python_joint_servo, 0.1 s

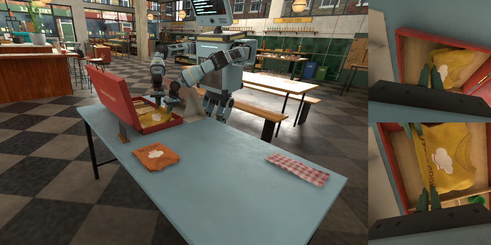R joints 96 14 -124 71 101 -42 -38, 535 -65 89, 12 22 -97, 99 1 13, 7. L joints 96 14 -124 72 -79 42 -36, 532 68 90, 12 -22 -97, 99 1 12, 8. Torso joints 511. Base. Camera 1274 1101 588, -59 -69 -41, -77 64 4
right.servo_j([1.672, 0.240, -2.158, 1.236, 1.765, -0.733, -0.655])
right.gripper.move(0.007)
left.servo_j([1.677, 0.249, -2.161, 1.250, -1.372, 0.734, -0.636])
left.gripper.move(0.008)
torso.move(0.511)
base.move(0.000, 0.000, 0.000)

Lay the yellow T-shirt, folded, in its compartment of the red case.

right.servo_j([1.672, 0.247, -2.161, 1.254, 1.759, -0.729, -0.644])
left.servo_j([1.676, 0.250, -2.158, 1.257, -1.363, 0.746, -0.645])
left.gripper.move(0.007)
